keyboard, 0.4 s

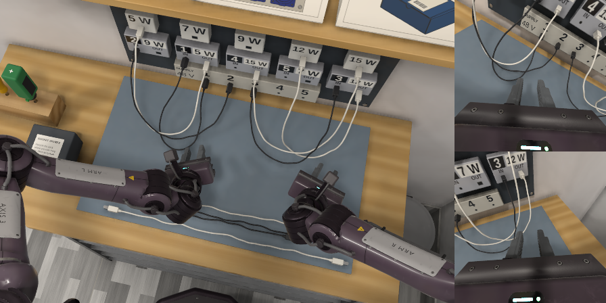R 240 1028 341, 41 57 71, 87 0 -50, 27. L -77 1078 412, 7 59 80, 96 -26 10, 27. Base. Camera 1202, 0 93 36, 100 0 0

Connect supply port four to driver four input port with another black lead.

R> a6 f33 s49 e15 L> a81 f8 s31 k2 q15 j5
